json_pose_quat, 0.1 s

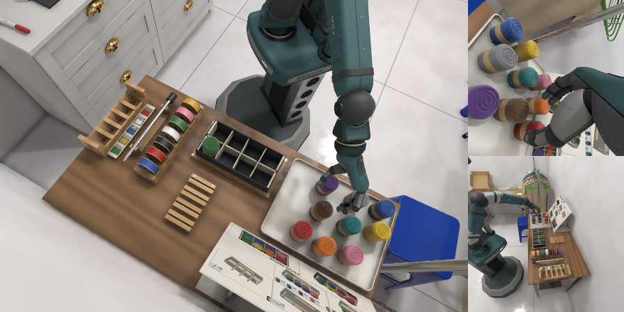R 241 622 935, 43 11 -90, -26 97 -1, 58, tips 16 10 124, 22 84 126, 4 84 125. Base. Camera 589 676 1632, -21 -32 -92, -91 40 7
{"arm": {"position": [0.241, 0.622, 0.935], "rotation": [0.224, -0.129, 0.966, 0.026], "gripper": 0.058, "thumb": [0.016, 0.010, 0.124], "index": [0.022, 0.084, 0.126], "middle": [0.004, 0.084, 0.125]}, "base": [0.000, 0.000, 0.000]}

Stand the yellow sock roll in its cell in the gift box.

{"arm": {"position": [0.206, 0.665, 0.935], "rotation": [0.236, -0.174, 0.955, 0.043], "gripper": 0.059}}
